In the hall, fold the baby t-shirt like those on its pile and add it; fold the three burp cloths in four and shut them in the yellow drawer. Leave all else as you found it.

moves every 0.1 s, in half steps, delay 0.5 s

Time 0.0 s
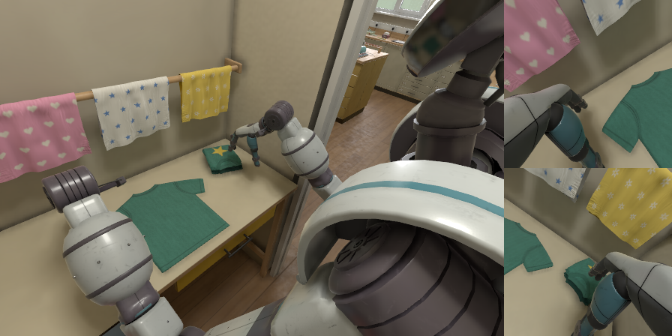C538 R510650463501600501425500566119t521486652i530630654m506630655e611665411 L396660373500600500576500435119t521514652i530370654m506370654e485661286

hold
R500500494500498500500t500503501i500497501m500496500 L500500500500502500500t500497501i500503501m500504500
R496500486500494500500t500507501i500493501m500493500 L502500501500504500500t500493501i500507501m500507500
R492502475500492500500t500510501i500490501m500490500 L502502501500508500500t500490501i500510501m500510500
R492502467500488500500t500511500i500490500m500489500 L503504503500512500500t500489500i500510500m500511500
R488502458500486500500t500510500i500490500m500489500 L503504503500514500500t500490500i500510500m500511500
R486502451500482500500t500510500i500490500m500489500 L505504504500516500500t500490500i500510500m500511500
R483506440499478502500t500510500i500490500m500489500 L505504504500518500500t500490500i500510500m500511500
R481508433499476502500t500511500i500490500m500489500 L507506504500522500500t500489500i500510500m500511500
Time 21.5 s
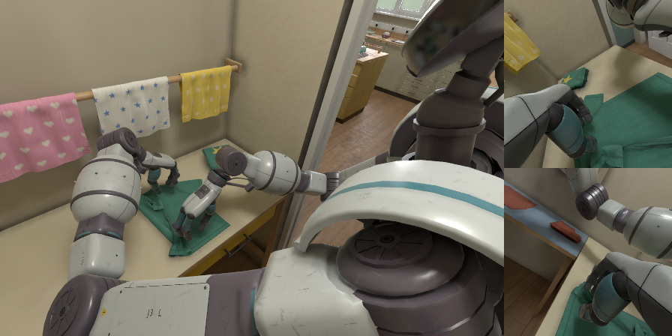C538 R472667374490599490430485430030t521532653i530583654m506583654e596654426 L436665420502600503439504421031t521468653i530417654m506416654e446625294

R468514473505510494500 L471512475518494489500
R473514476505508497500 L476512479515494489500
R479512485504506498500 L483510486512496492500
R485508490501504498500 L489508491508498494500
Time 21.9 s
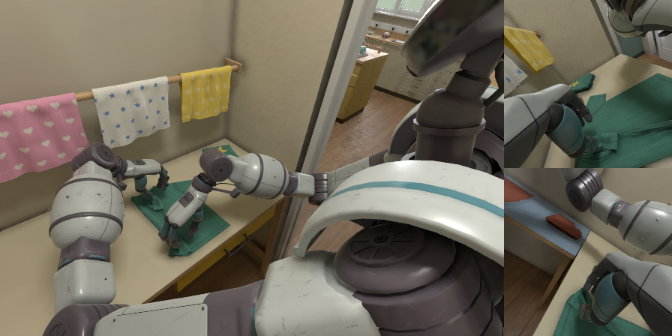C538 R465668368496600496427495432030t521532653i530583654m506583654e583654422 L430665415513598518443522421031t521468653i530417654m506416654e448630285

R492504493 L495504496
hold
R500500500
hold
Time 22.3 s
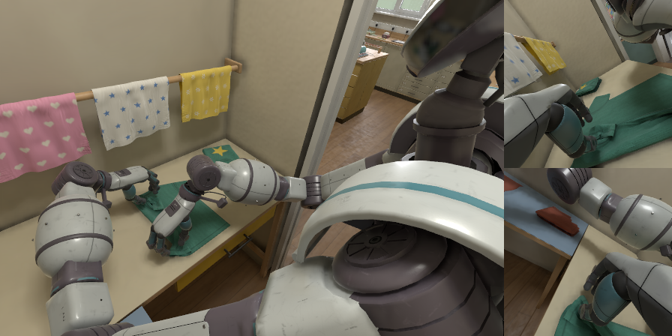C538 R459671363499600500423500436030t521532653i530583654m506583654e576654418 L425668410520593529449535422031t521468653i530417654m506416654e451634279

hold
R498504499 L500504500
R497510497 L499510502500502500500
R497516495499498502500 L500516503
R497518495497496503500 L499518504500502500500
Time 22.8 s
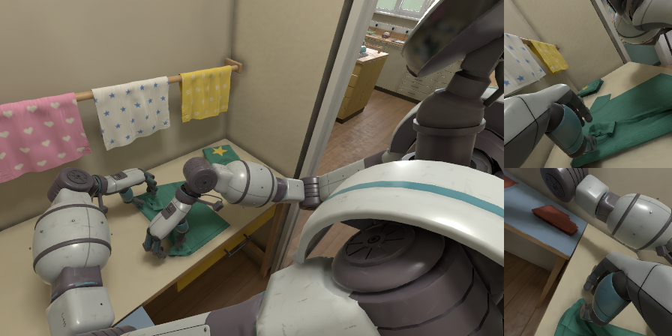C538 R458671363500600500422500437030t521532653i530583654m506583654e575655417 L424668410521593531449537422031t521468653i530417654m506416654e452635279

R497518495 L497520503500504500500
R497518495499498504500 L497518503
R497516495 L499516502
R498514496499498502500 L500512503502502501500
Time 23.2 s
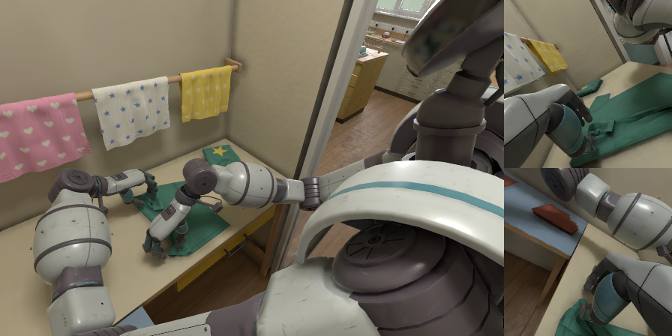C538 R457673362500600500423499437030t521532653i530583654m506583654e575655417 L424670410521593531449537423031t521468653i530417654m506416654e452635280

R497506497 L499506502
Rt500501500
hold
Rt500502500
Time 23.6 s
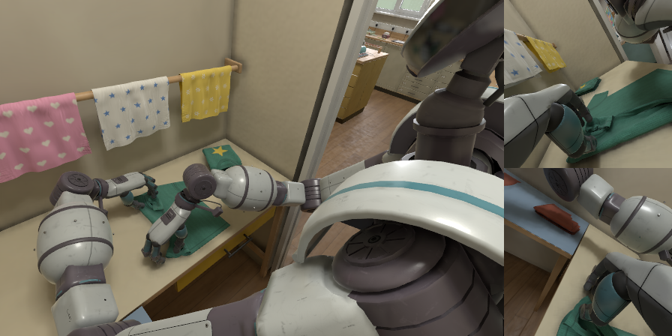C538 R457677361497600498424497435030t521532653i530583654m506583654e577656416 L424674411522593530447537424031t521468653i530417654m506416654e453636282

R500506500i500499500m500499500 L500500500t500498500i500501500m500501500
R502506501t500505500i500496500m500495500 L503500503t500495500i500504500m500504500
R503506503 L503500505
R505506504t500505500i500496500m500495500 L503502505t500496500i500504500m500504500
R505506504t500504500i500496500m500495500 L503500505t500496500i500505500m500504500
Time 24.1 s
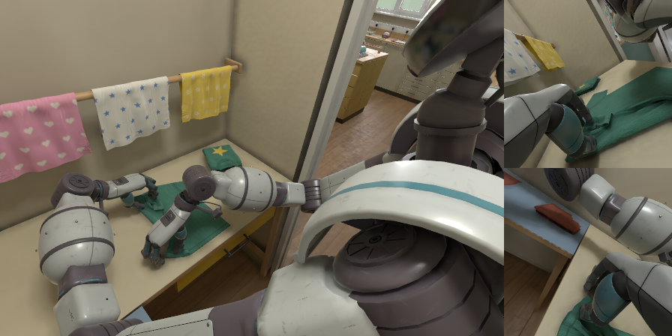C538 R456677360498600498424497435031t521532653i530583654m506583654e576656415 L424675411522593531446538424031t521468653i530417654m506416654e453636282

R505506504t500504500i500496500m500495500 L503500505m500504500
R505506504t500504500i500496500m500495500 L503500505t500496500i500505500m500504500
R505506504t500504500i500496500m500495500 L503502505t500496500i500505500m500504500
R506506505t500504500i500496500m500495500 L503502505t500496500i500505500m500504500
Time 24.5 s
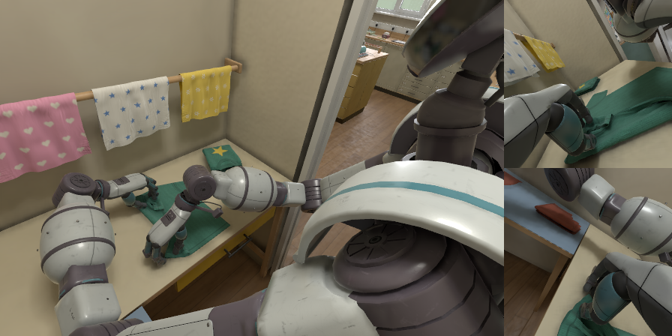C538 R457677361498600498424497435023t521536653i530579654m506578654e577656416 L425675412522593531446538424022t521463653i530421654m506420654e453636283

R506506505t500504500i500496500m500495500 L503500505t500496500i500505500m500504500
R503506505t500504500i500496500m500495500 L505500504t500496500i500505500m500504500
Rt500503500i500495500m500495500 L503500503t500496500i500505500m500504500
R502504501t500503500i500495500m500495500 Lt500496500i500506500m500505500
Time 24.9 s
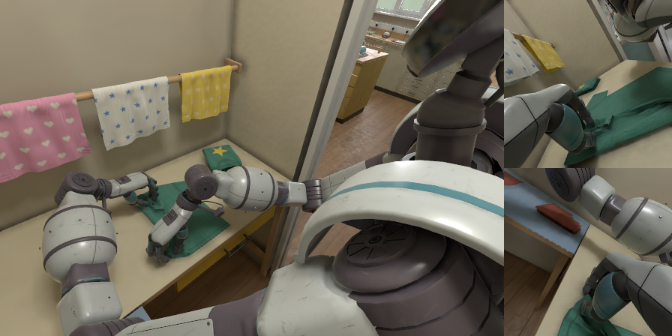C538 R458677362497600498424497435013t521540653i530574654m506572655e578656416 L426675413522593531446538424012t522459653i530426655m506425654e453636283

Rt500504500i500495500m500495500 Lt500495500i500506500m500505500
Ri500495500 Lt500495500i500506499m500505500
Rt500504500i500495499 Lt500493499m500505500
Rt501507498i500495498m500496498 Lt500497499i500504499m500505500
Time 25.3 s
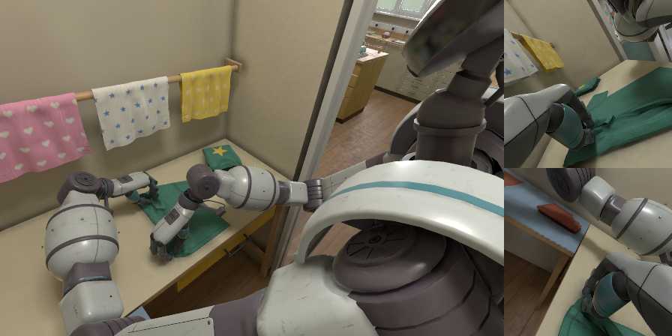C538 R459677362497600498424497435002t521545653i530569655m506566655e579656417 L427675414522593531446538424002t522454653i530432655m506430654e454637284

Rt502522492i499486494m500491495 Lt501482494i499514495m500504498
Rt504534485i499478490m501487493 Lt503468487i498523490m501507495
Rt505538482i499475488m502485492 Lt505457480i497530486m501510493
Rm502486492
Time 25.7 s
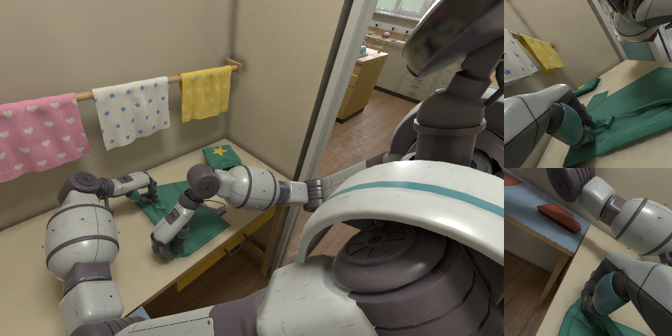C538 R459677362497600498424497435000t521546654i530565655m506563656e579656417 L426675414522593531446538424000t522453654i530434656m506436655e454636284

hold
hold
hold
hold
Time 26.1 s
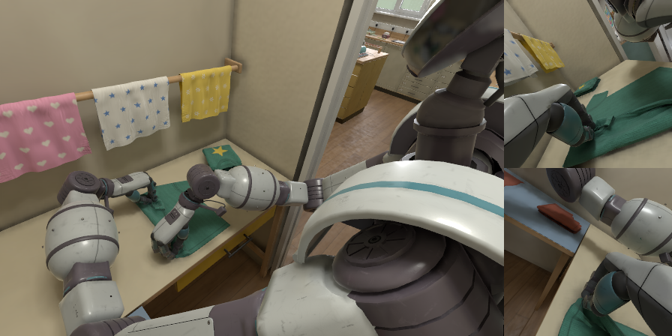C538 R459677363497600498424497435000t521549653i529563654m505561655e579656417 L426675414522593531446538424000t520450654i530437655m506437654e454636284

hold
R500498497 L502496501496500502500
R498492496500498500500 L502492501493500505500
R500482494500496500500 L504484501492500506500
R501474493500496500500 L506482502488502508500
R504472493500496500500 L509480505485502511500e479472506
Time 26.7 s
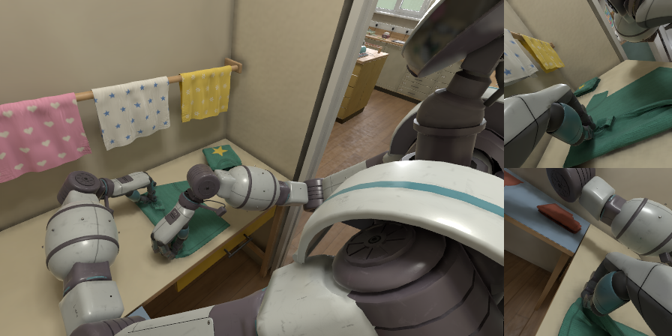C538 R459677363497600498424497435000t521550653i529562654m505561655e579656417 L426675414522593531446538424000t520450654i531437655m506437654e454636284

R505474494500494500500 L512480508485502511500
R507476495497494500500 L512484508485502511500
R507480498495496503500 L512490510485504511500
R510482503495496506500 L515492513485504511500
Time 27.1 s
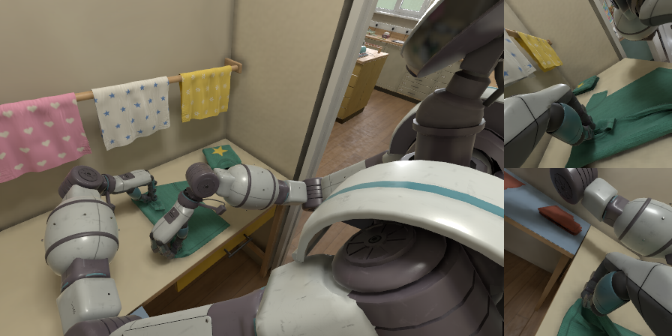C538 R459674361497600498426497433000t521550653i529562654m505561655e578655417 L427672414518595524445530423000t520450654i531437655m506437654e451634284

R515484505493496508500 L518492516485504511500
R516486506492496506500 L520492517485506511500
R515490507493498505500 L518494516487506510500
R512494508495498503500 L512498513489502506500
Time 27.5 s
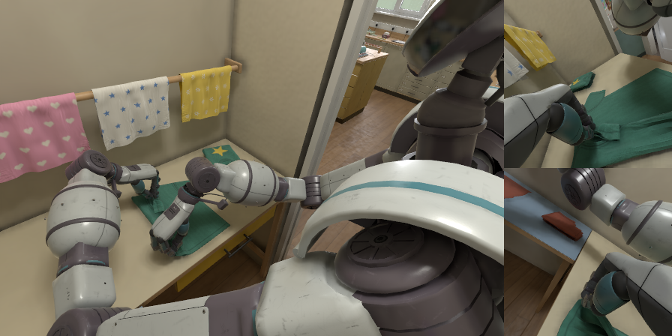C538 R460669360496600496428495431000t521550653i529562654m505561655e577654419 L429669415510599514441517421000t520450654i531437655m506437654e448629287

R509496505 L508500509493502505500
R503498503499500502500 L506500505
L502500501499500502500
L500500500
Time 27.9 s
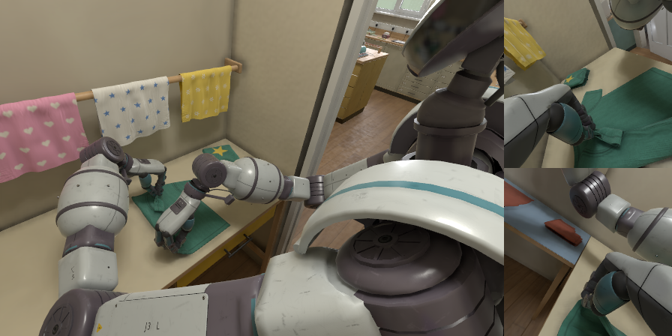C538 R463666361491599492430488429000t521550653i529562654m505561655e582655420 L433667418503600503437504422000t520449653i531438655m506437654e446625293

hold
hold
hold
hold
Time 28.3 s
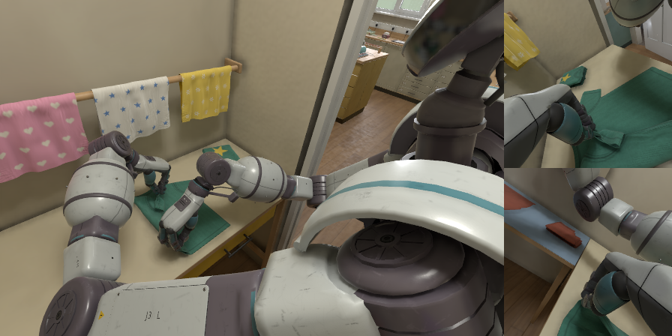C538 R464665362490599490431486429000t521550653i529562654m505561655e584655421 L434667419500600500437500423000t520449653i531438655m506437654e446624295

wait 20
R503500503499498502500 L503500503499502502500
R506500505496498505500 L506500505496504505500
R512502510492500506500 L512500510492504506500
R517504514491500508500 L515502513489506509500
R518504516489498509500 L515504516487508512500
R517506517488498511500 L517504517487508512500
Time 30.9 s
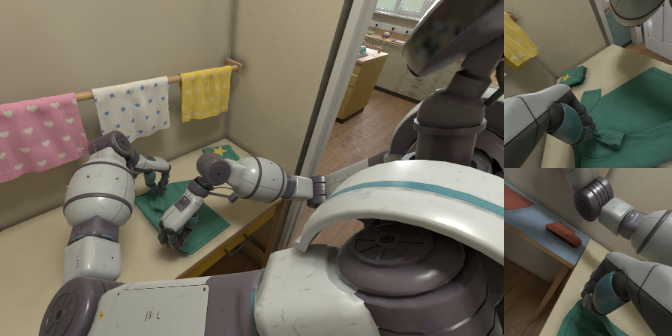C538 R464665362490599490431486429000t521550653i529562654m505561655e584655421 L434667419500600499437500423000t520449653i531438655m506437654e446624295

R518508518488498511500i499476488 L517506517487508512500
R518510518488500511500 L517510514485508514500
R517512520487500512500 L518508516485510514500
R517516517487500512500 L518510516487510512500
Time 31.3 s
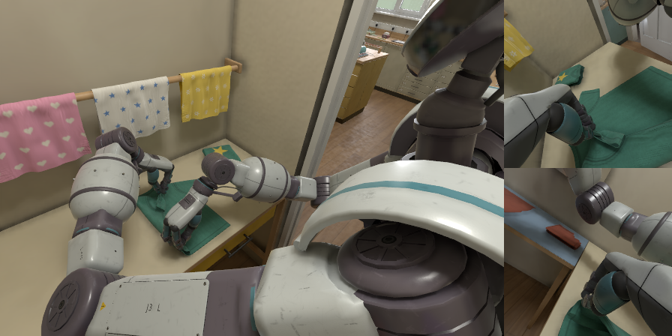C538 R466666364485598485432479429000t521550653i529562654m505561655e591657421 L436668421495600494434492426000t520449653i531438655m506437654e445622301

R517520517488500511500 L517512514488510514500
R517522517490500512500 L515516513488508514500
R514524517491500511500 L515520510488508514500
R512526513491500508500 L512518510490508512500
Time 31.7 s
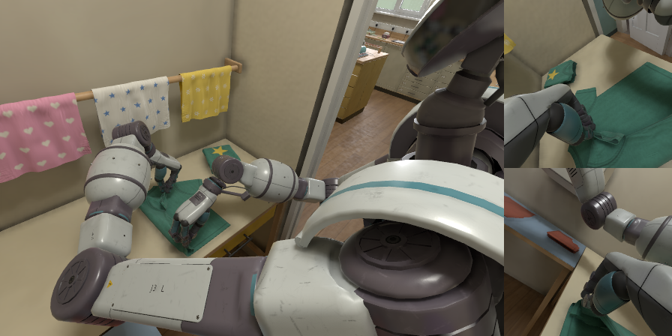C538 R470667367478595476435467431000t521550653i530562654m506561655e602659421 L439669424484598484431478431000t520449653i531438655m506437654e446619309

R509520511492500506500 L509514508492506509500
R506516508495500506500 L506512505495504506500
hold
hold
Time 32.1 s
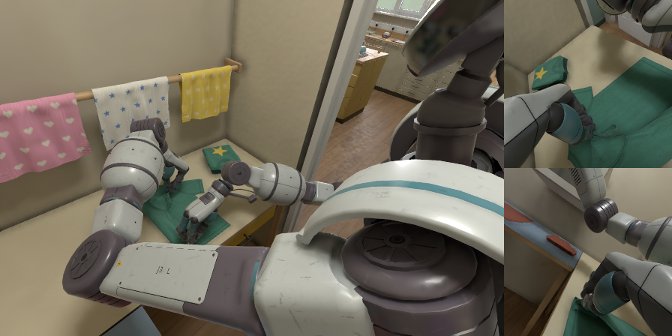C538 R473671371470590468439456434000t521550653i530562654m506561655e611660419 L442672426474594477429465439000t520449653i531438655m506437654e447617316

hold
L500500500
hold
hold
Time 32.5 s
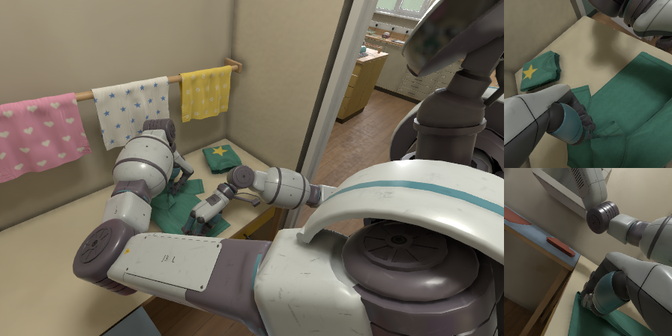C538 R475675373466587464441450436000t521550653i530562654m506561655e615661417 L444675428467591473429458444000t520449653i531438655m506437654e448617320

hold
hold
hold
hold
Rt504532485i498480490m501489493 Lt506466484i498522490m501510495
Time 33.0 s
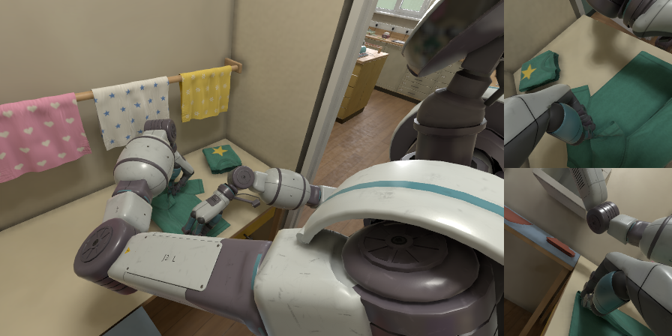C538 R474675372466587464441450436000t521550653i530562654m506561655e615661418 L444675428467591473429458444000t520449653i531438655m506437654e448617320

R498498499t502514494i499497497m501502497 L498498499t504485493i499505497m500499498
R498498496t500492499i500513500m501515500 Lt502509499i500489500m500487500
R498498496t500484501i500519502m501519501 L498498499t502518500i500483500m500485500
Rt500481502i499518501m501518501 Lt503520501i499479500m500484500
R498498499t500489501i499510500m500508500 L498498499t501512501i500488500m500492501
R497498497t500497500i499502499 L498498499t500503501i500497500m500497501
R498498499i500499500m500499500 L500496500i500502500
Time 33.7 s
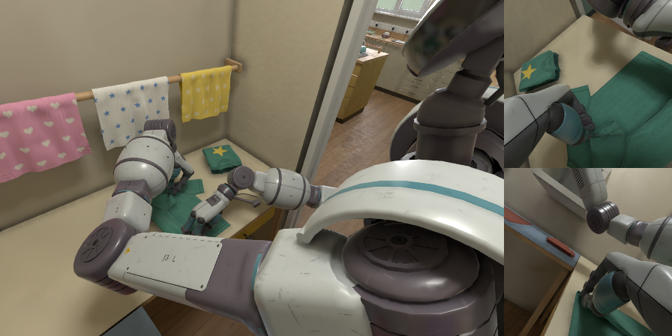C538 R474674372466587464441450436000t521551651i530566654m506567654e615661417 L443674428467591473429458444000t519448652i530434655m506432654e448617319

R506494505503502497500 L508494507503496497500i500502500m500501500
R514490515504502495500 L514488515507494492500t500499500
R518488518505502494500 L519486521508492491500
R519490521505502494500 L519488521507492492500e502500504
